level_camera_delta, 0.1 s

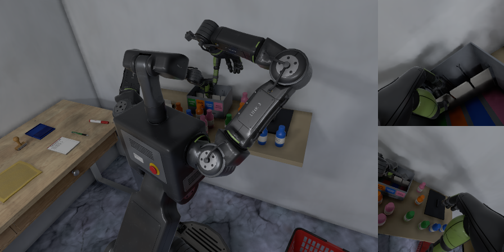R 94 434 880, 0 100 0, 67 0 75, 96, tips 15 -12 123, 21 106 124, 4 106 125, -13 107 122, -28 104 102. L 43 719 1235, 9 99 12, -40 15 -91, 12, tips 15 -34 124, 24 -60 126, 6 -61 125, -10 -41 65, -22 -41 58. Base. Camera 797, -6 60 80, 99 10 0

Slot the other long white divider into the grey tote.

R500500500500500500500 L499458499500500500501t500499500i500500500m500499499r500501501l501501501 B500500500
